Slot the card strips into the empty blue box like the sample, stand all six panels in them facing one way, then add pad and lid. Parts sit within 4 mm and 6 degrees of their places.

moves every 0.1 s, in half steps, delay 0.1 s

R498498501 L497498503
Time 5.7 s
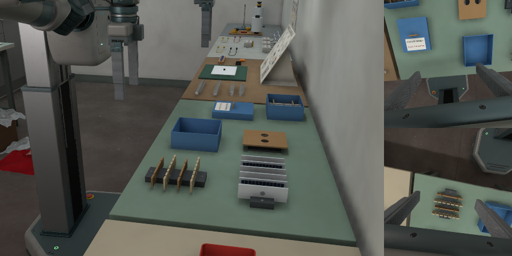C522 R459576494500600500510500600128e378513468 L513562599500600500490500400128e507490684

B501495498
B503484494
R498500500 B505470490
B507460486
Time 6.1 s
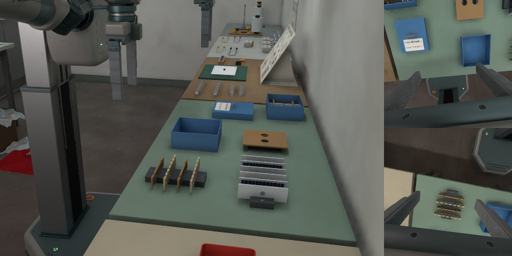C522 R458575490500600500511501599128e377513465 L513562595500600499489499401128e508490680

B508457485
B507463487
B504476491
hold
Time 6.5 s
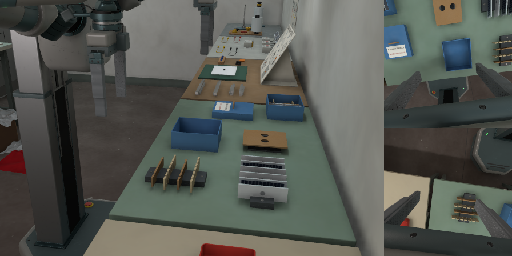C522 R453577467500600501515499599128e372513448 L512563569500600501485501401128e511490658

L499494520
hold
hold
hold
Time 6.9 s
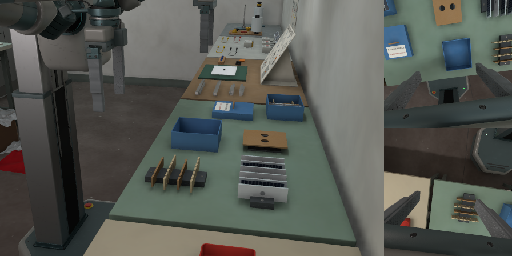C522 R452575470500600500515500599128e371513446 L512562572500600499485499401128e511489656

hold
hold
hold
hold
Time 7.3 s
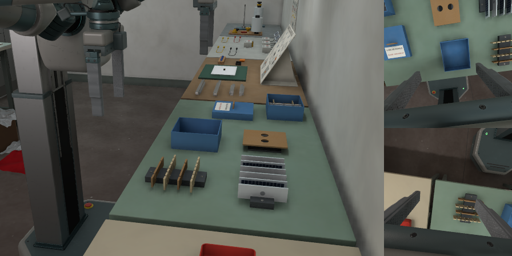C522 R452576468500600500516500599128e370513446 L512563569500600500484500401128e511490655

hold
hold
hold
hold
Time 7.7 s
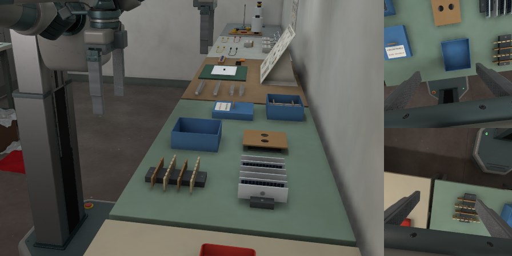C522 R453576468500600500515500599128e370513446 L512562570500600500485500401128e511490655

hold
R499498504
R499502504500504500500
R501508504500510500500e507512496
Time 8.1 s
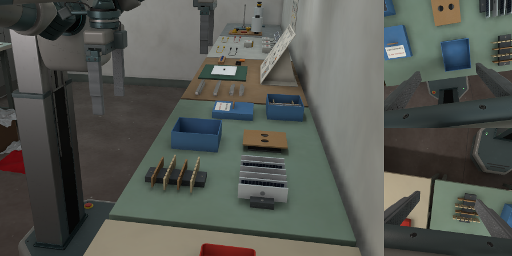C522 R452576468500600500515500599128e370513446 L512562570500600500485500401128e511490655

R502516507502516500500e508518494
R506522510502522499500e512526493
R507528512504530499500e514534491
R511536515504536499500e517540490
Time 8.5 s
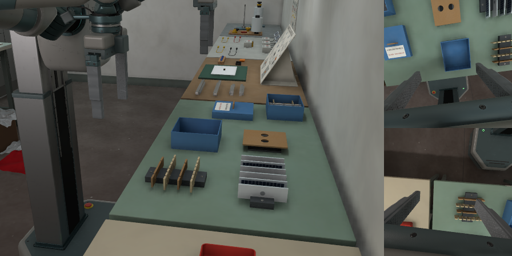C522 R453579469500600501524499597128e371515446 L512562570500600500485500401128e511490655

R514542520506542501500e524546487
R519548523506546501500e530548487
R523552526506552501500e534550488
R525554531505556503500e538552487
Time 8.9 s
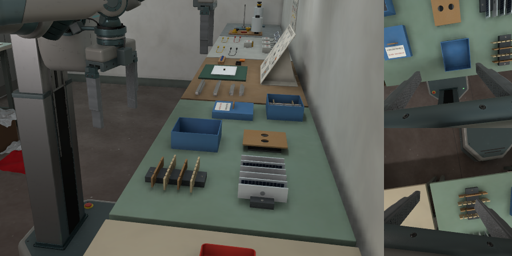C522 R456586472500600504546496589128e374521444 L512562570500600500485500401128e511490655

R528556536503558503500e546554487
R531556541503560503500e551554486
R535556543503560505500
R536554546503562505500
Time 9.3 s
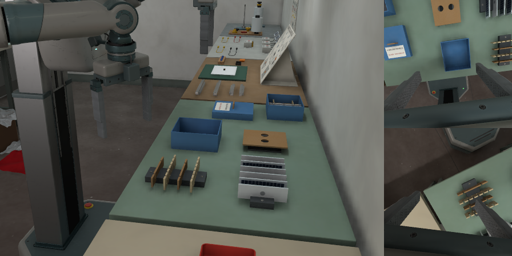C522 R461595477500600507571495570128e380529442 L512562570500600500485500401128e511490655

R536550548501562504500
R536548548499560504500e565536495 Le500502498
R535544550497558503500e566532498
R536540548497558503500e570522499
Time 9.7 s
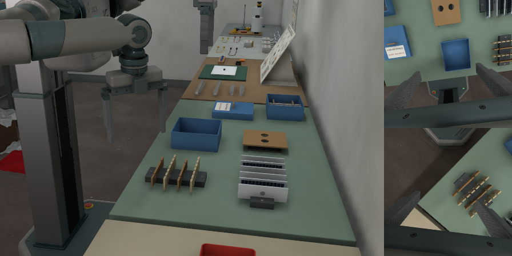C522 R466603484500600507590497544128e389536441 L512562570500600500485500401128e511490655

R536536548495556503500e574520501
R533530543495552503500e569512502
R528526538493548502500e563510503
R525522533494542501500e557500503
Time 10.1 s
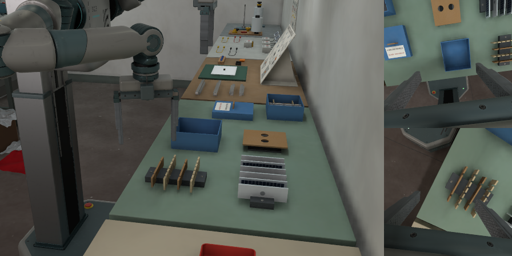C522 R473610491499600505599500512128e402540441 L512562570500600500485500401128e511489655

R520518528494538501500
R519514525494532499500
R516510520494528499500e540500506
R512508517496522499500e530498503
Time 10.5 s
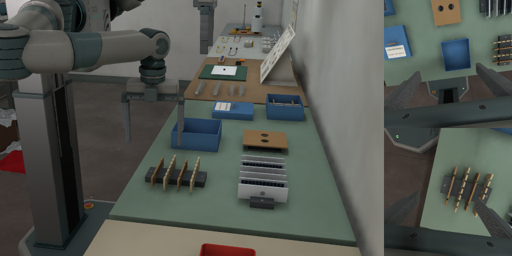C522 R475612495500600502600501494128e408540442 L512562570500600500485500401128e511489655

R507504512496518499500e526494504
R504502509
hold
hold
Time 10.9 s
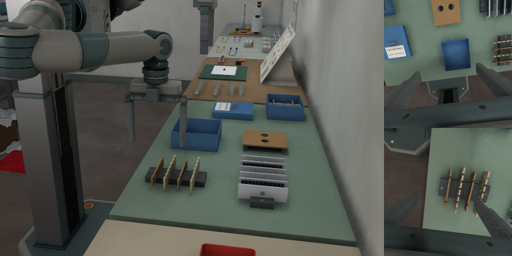C522 R477613496500600500599500485128e412539442 L512562570500600500485500401128e511489655

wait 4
R497496503
hold
R497496505
R497496503
hold
hold
R498514501500500500460 L502502517500492500460
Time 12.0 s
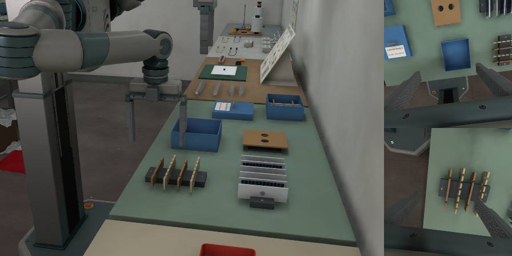C522 R477613497500600500599500485128e412539442 L512562570500600500485500401128e511489655

R500532502500502500460 L508508535500482500460
R497554503500502500460 L520518571500462500460
R499566504500500500460 L530526604500442500460
R499568504500500500460 L542534634500426500460e501504622
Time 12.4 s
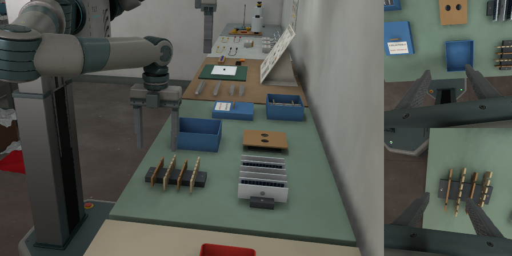C522 R477619497500600500599500484070e413541442 L514564576500600500497500400066e511489659

R499560504500500500465 L546538651500416500479e496504637
R498540501 L548542660500412500500e488506641
L547542664500408500500e482512642
L547544664500408500500e476516640
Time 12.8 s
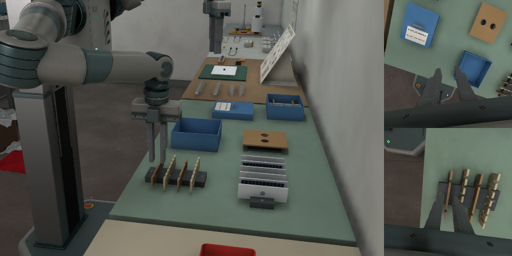C522 R477628497500600500599500484020e414544443 L522570599500600500540500408030e511490680

L549544664500408500500e471522637
L549544664500408500500e464522631
L549544662500408500500
L547540655500414500500
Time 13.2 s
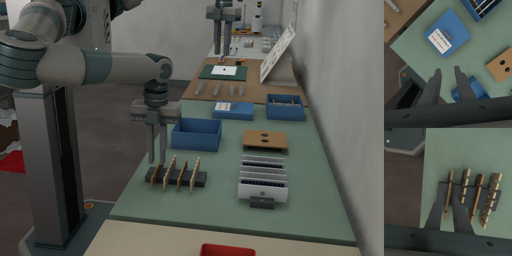C522 R477628497500600500599500484020e413544443 L530578624500600499580500439030e506493702

R500498502 L542536642502420500500
L532530613502438500500
L521522581502456500500
L511512548500474500500
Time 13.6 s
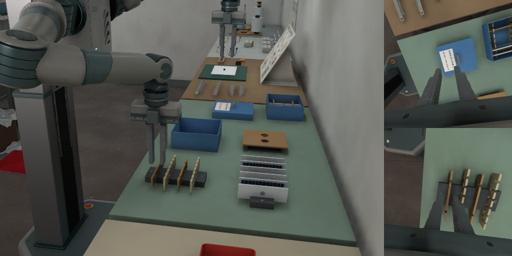C522 R477628497500600500599500484020e413544443 L536583645500600499597500477030e500497719

hold
hold
hold
hold
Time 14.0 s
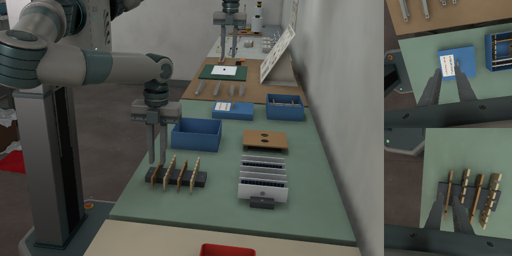C522 R477628497500600500599500484020e413544443 L537585649500600499599500485030e498499723

hold
hold
L498498501
L495496503
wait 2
L498498501
hold
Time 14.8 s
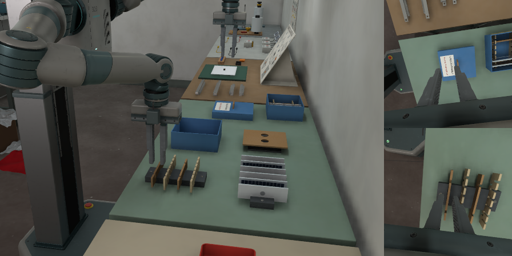C522 R477628497500600500599500484020e413544443 L537584649500600499599500485030e498499724

hold
R500512502
R499524504
R499536504
R500536502
R498528501
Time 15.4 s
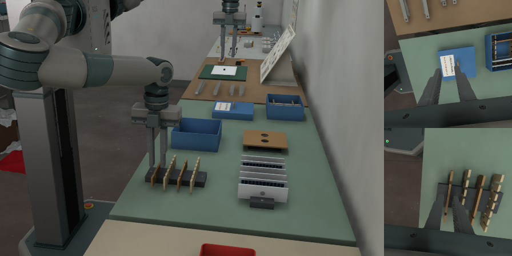C522 R477631497500600500599500484020e414545443 L537584649500600499599500485030e498499724

R498516501499500498480
hold
hold
R498502501
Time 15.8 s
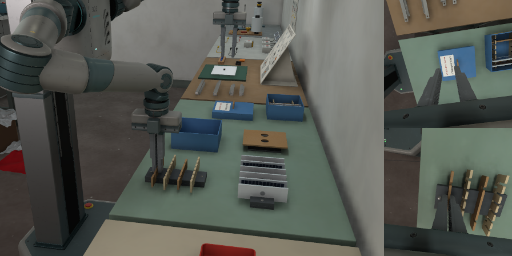C522 R477635497501600500599499484004e415546443 L537584649500600499599500485030e498499724

R498500501
R498492501
R498478501
R498450501
R501422506500498500500
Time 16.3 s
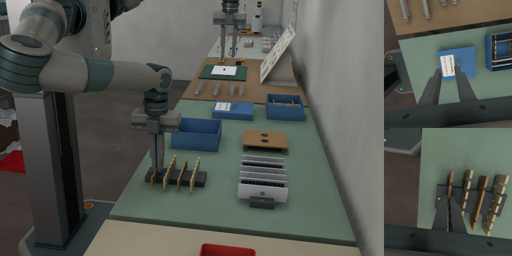C522 R477634497500600500599499484004e414546443 L537584649500600499599500485030e498499724

R508402533500496502500
R516398570500492502500e564476509
R528424612500488502500e619486529
R539454645500486500500 Le502494492
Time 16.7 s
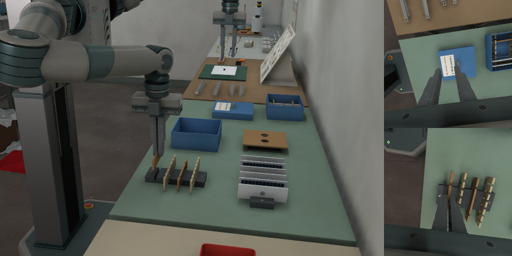C522 R478621501500600500599500486004e417543443 L537584649500600499599500485030e498499724

R544482665500484500500
R545492671500484500500
R544496675502482500500
R544498675502482500500
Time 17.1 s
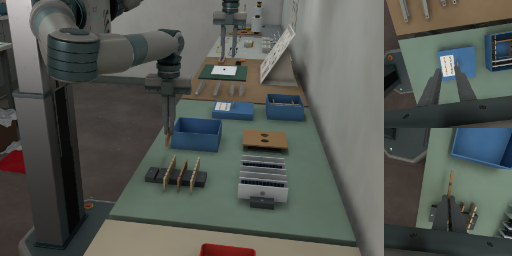C522 R485616524500600499600500494004e442544452 L537584649500600499599500485030e498498723

R541498669502484500500
R538500655500484498500e640512620
R531506625500488498500e605512602
R522514590
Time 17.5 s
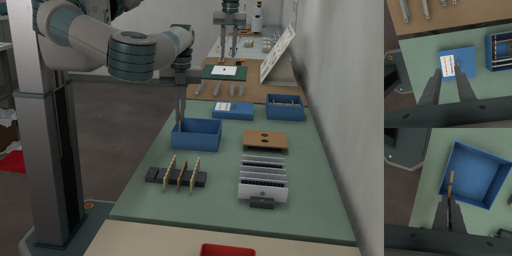C522 R492616551499600499600501503004e468547470 L537584650500600499599500485030e498498723

R512522552502496499500
R504528526
R500522510
R498512501500498500500
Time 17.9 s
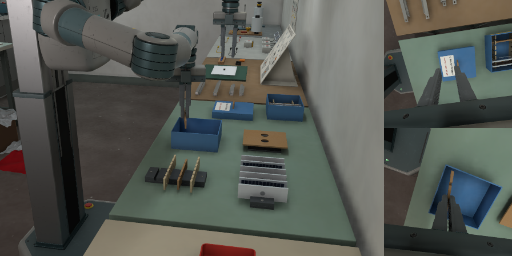C522 R495619562500600500600500506004e477550480 L537584650500600499599500485030e498498723

hold
R498500500
hold
hold
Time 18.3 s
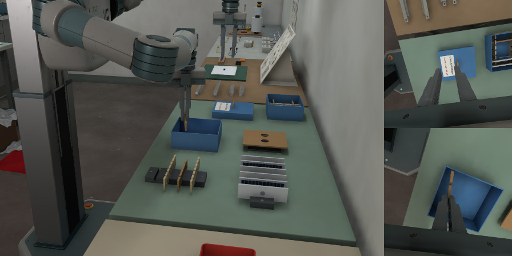C522 R495621563500600500600500507004e477551480 L537584650500600499599500485030e498498723

hold
hold
R499498498
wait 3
R498516500500506500500
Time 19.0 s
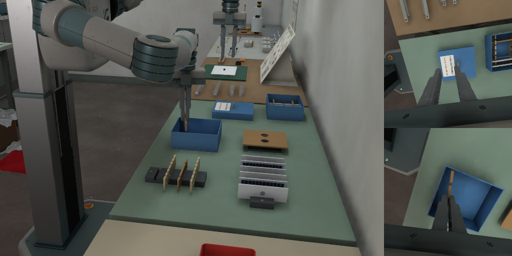C522 R495621562500600500600500507004e477551480 L537584650500600499599500485030e498498723

R498532500500514500500
R498554500500528500500
R498564500500538498500
R498566500500536498500
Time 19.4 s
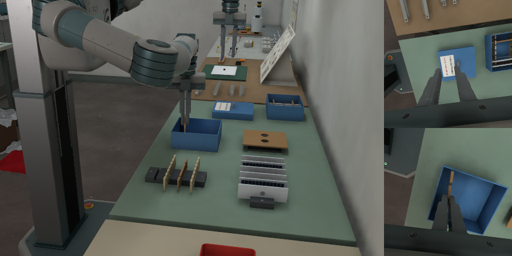C522 R495626562500600500600500498004e477554480 L537584650500600499599500485030e498498723

R498558500500526498500
R498542500
R498528500
hold
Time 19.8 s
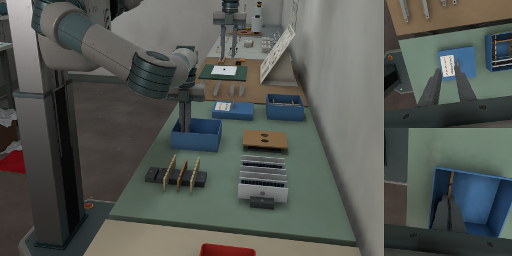C522 R495635562500600500599500485004e475561480 L537584650500600499599500485030e498498723

hold
R498502500
hold
hold
R498498500
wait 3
R498498500500500500510
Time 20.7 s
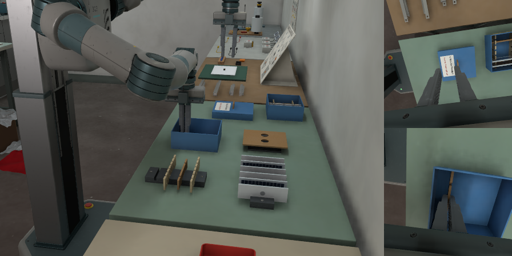C522 R495636562500600500599500484004e475562480 L537584650500600499599500485030e498498723

hold
hold
hold
R498494500
R498486500
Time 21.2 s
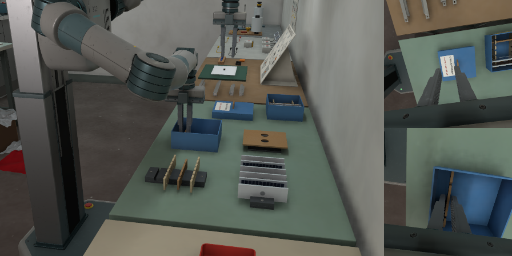C522 R495636562500600500599500484014e475562480 L537584650500600499599500485030e498498723

R498464500
R498432500
R498412483
R497412444
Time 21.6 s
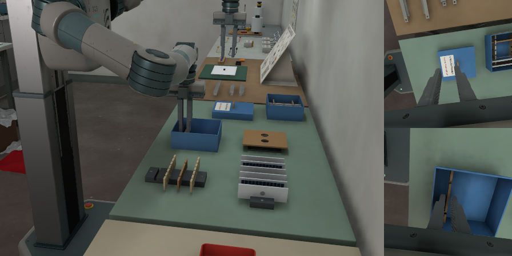C522 R495630562500600500599500484014e475559480 L537584650500600499599500485030e498498723

R496430398
R495458359
R496478337e376462390
R495492324
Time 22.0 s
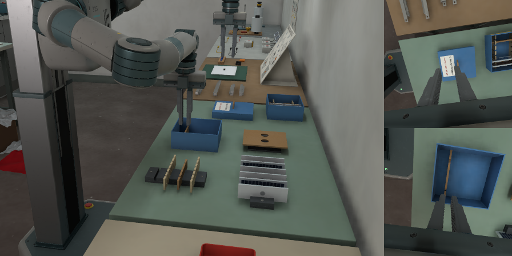C522 R495619544500600500599500484014e462550465 L537584650500600499599500485030e498498723

R496496320500500500506
R496498322
R495500324
R495502332
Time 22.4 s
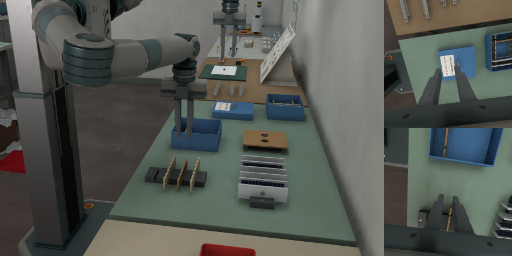C522 R495619516500600501599500484020e440546451 L537584650500600499599500485030e498498723

R497510353
R496526390
R497542429e465502490
R498550465
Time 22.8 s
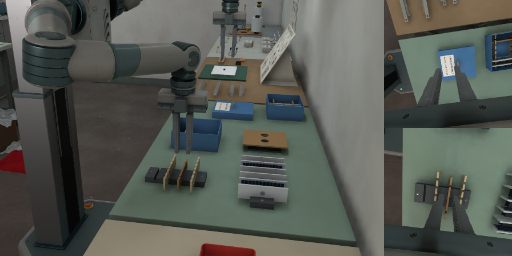C522 R495623496500600501599500484020e426545446 L537584649500600499599500485030e498498723

R499544485
R499528496
hold
hold
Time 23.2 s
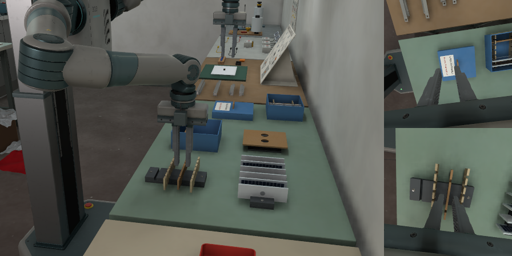C522 R495628494500600500599500484020e426546446 L537584649500600499599500485030e498498723

R498500501
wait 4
R499498504
hold
hold
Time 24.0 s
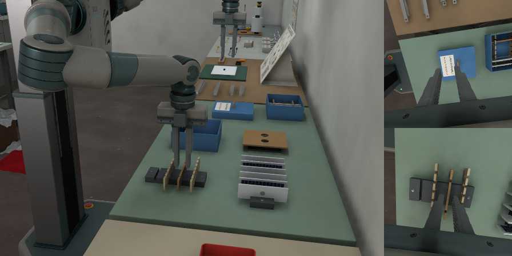C522 R495629494500600500599500484020e426546446 L537584649500600499599500485030e498498723

hold
R498510501
R497522503
R497534503
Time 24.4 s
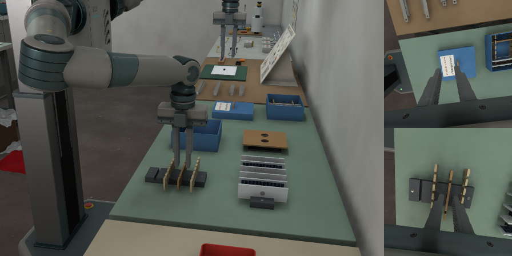C522 R495629494500600500599500484020e426546446 L537584649500600499599500485030e498498723

R498536501
R500528502
R500516500500500500480
hold
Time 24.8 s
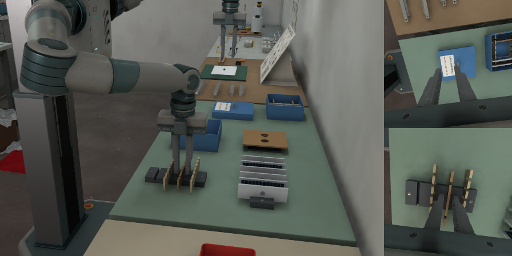C522 R495635494500600500599500484015e427549446 L537584649500600499599500485030e498498723

hold
R498500501
R498498501
R498490501
R498476501
R498448501
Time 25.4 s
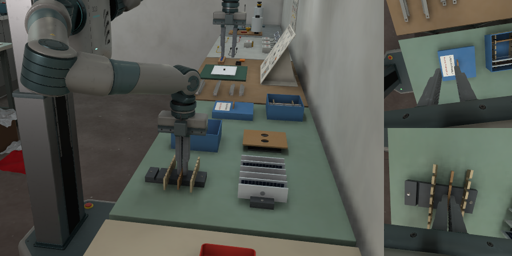C522 R495635494500600500599500484004e427549446 L537584649500600499599500485030e498498723

R501422506
R508404533498496500500
R520398569500492500500
R537424612500488502500e601484535
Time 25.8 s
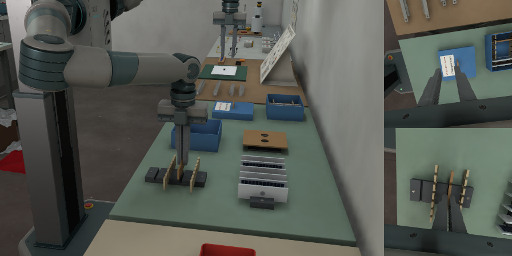C522 R495625495500600500599500484004e426546446 L537584649500600499599500485030e498498723

R548454643500486502500e633496555
R553480663500484502500e653506574
R555492672500482500500e654514587
R555496674500482498500e653514601
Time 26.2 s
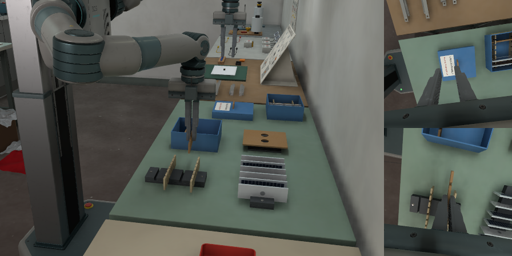C522 R503616518499600500600501493004e450545456 L537584650500600499599500485030e498498723

R555498672500482498500e644516609
R552498667500484498500e635512615
R549500654500486498500e618512615
R538506624500488498500e590512596
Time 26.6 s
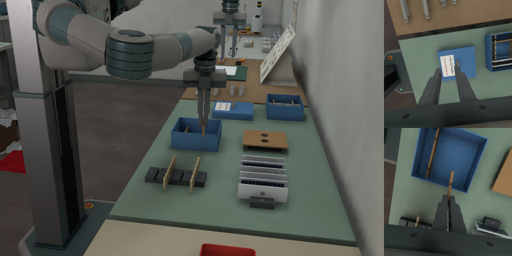C522 R512616544500600499600500502004e472547474 L537584650500600499599500485030e498498723

R528512589
R514522551502494500500
R506526524
R502522509
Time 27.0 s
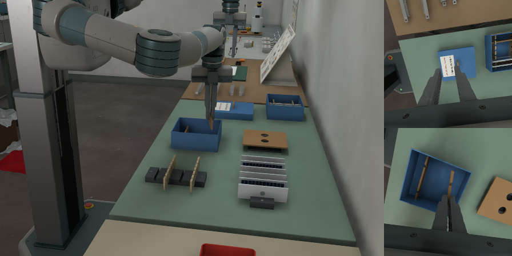C522 R516618558500600499600500506004e479548482 L537584650500600499599500485030e498498723

R500512502500500498500
hold
hold
hold
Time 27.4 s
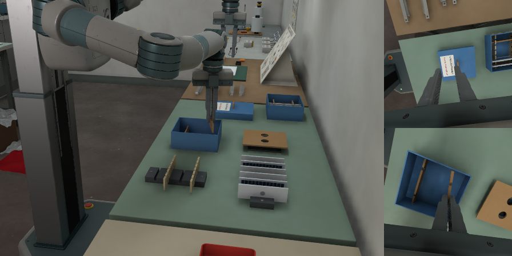C522 R517621559500600500600500507004e480550483 L537584650500600499599500485030e498498723

hold
hold
hold
R499500498
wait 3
R496514499500506500500
R496532499500512500500
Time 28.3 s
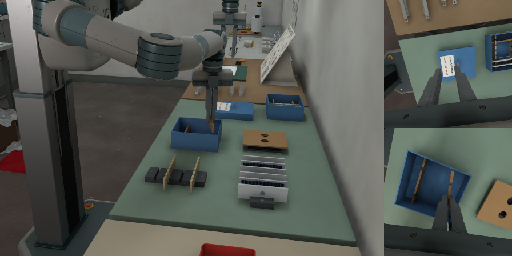C522 R517621559500600500600500507004e479550483 L537584650500600499599500485030e498498723

R496552499500526500500
R498564500500538500500
R498564500500536500500
R498556500500526500500
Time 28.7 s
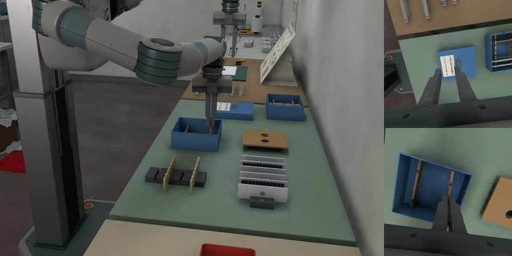C522 R517627559500600500600500496004e479554483 L537584650500600499599500485030e498498723

R498542500
R498528500
R498516500
hold
